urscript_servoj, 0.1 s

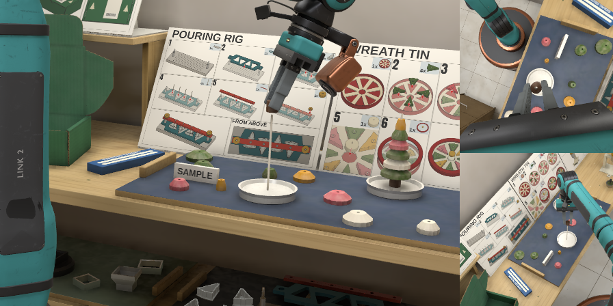R joints 38 -4 103 8 103 20, 447 -268 189, -20 33 -92, 85 52 0, 21. Camera -841 -635 432, 92 32 -25, 34 -94 4
servoj([0.6701, -0.0780, 1.8021, 0.1383, 1.7894, 0.3545])
rq_move(206)

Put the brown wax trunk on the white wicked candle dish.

servoj([0.6704, -0.0771, 1.8171, 0.1375, 1.7737, 0.3517])
rq_move(217)
